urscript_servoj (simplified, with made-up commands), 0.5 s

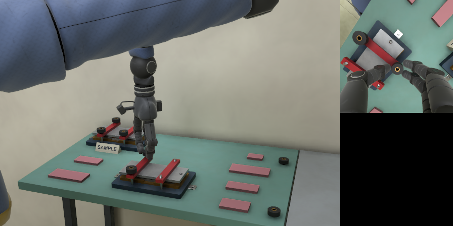R joints 101 15 -108 109 -73 4 117, 659 60 876, 0 0 -100, 41 91 0, 29, tips 0 -26 176, 15 26 178, -15 25 177. Torso joints 666. Base. Camera -56 -875 1376, 62 72 -31, 75 -66 -2
servoj([1.7552, 0.2620, -1.8849, 1.8946, -1.2668, 0.0767, 2.0424])
rq_move(206)
set_thumb([0.000, -0.026, 0.176])
set_index([0.015, 0.026, 0.178])
set_middle([-0.015, 0.025, 0.177])
set_torso([0.666])
set_base([0.000, 0.000, 0.0000])

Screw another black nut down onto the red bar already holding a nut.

servoj([1.8260, 0.2359, -1.9749, 1.8933, -1.1751, 0.1210, 1.0958])
rq_move(203)
set_thumb([0.000, -0.027, 0.176])
set_middle([-0.015, 0.026, 0.177])
set_torso([0.665])
set_base([0.000, 0.000, 0.0002])
